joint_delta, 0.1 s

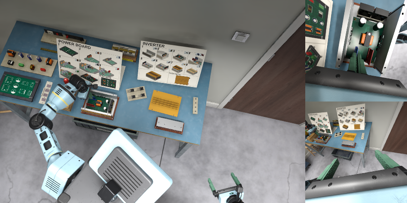R joints 41 65 28 113 -76 91 -17, 426 -416 378, 59 58 -57, 71 -71 1, 110. L joints 68 64 -44 79 -94 86 -64, 504 480 67, 7 -24 -97, -94 -33 1, 2. Torso joints 448. Base. Camera 121 -108 1738, 32 13 -94, 52 -85 6

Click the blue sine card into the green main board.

L499494497488501502493498 T499 B500500500
